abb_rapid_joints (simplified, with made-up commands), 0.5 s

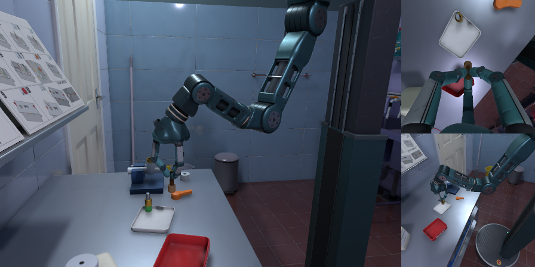R joints -33 23 96 -20 -84 -153, 496 221 168, 0 0 -100, -100 -2 0, 5, tips 0 -10 151, 9 5 152, -10 6 152. Torso joints 769. Base. Camera 438 945 458, -3 -97 -24, -100 2 1
MoveAbsJ [-32.5,22.6,96.5,-19.8,-83.7,-153.1], v10, fine, tool0;
g_MoveTo 5.3;
Set_thumb [0.0,-10.3,150.8];
Set_index [9.4,5.4,152.0];
Set_middle [-10.1,5.8,151.6];
Set_torso [769.2];
Set_base [0.0,0.0,0.0];

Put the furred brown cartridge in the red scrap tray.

MoveAbsJ [-45.9,26.8,85.4,-20.8,-77.6,-149.6], v300, fine, tool0;
g_MoveTo 15.6;
Set_thumb [0.0,9.3,138.7];
Set_index [-19.2,-10.6,129.4];
Set_middle [18.4,-9.2,129.6];
